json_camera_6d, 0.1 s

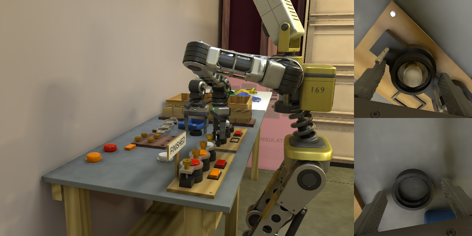R 90 58 1524, 0 97 22, -95 -8 32, 80. L 178 65 1363, 0 97 22, -19 -22 96, 78. Base. Camera 417, 0 -97 -22
{"right": {"position": [0.090, 0.058, 1.524], "rotation": [-0.324, 0.211, -0.922, -0.946, -0.077, 0.315], "gripper": 0.080}, "left": {"position": [0.178, 0.065, 1.363], "rotation": [-0.982, 0.042, -0.186, -0.191, -0.220, 0.957], "gripper": 0.078}, "base": [0.000, 0.000, 0.000]}

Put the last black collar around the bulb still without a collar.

{"right": {"position": [0.090, 0.062, 1.525], "rotation": [-0.324, 0.210, -0.922, -0.946, -0.079, 0.314], "gripper": 0.080}, "left": {"position": [0.178, 0.065, 1.363], "rotation": [-0.982, 0.043, -0.186, -0.191, -0.219, 0.957], "gripper": 0.078}, "base": [0.000, 0.000, 0.000]}
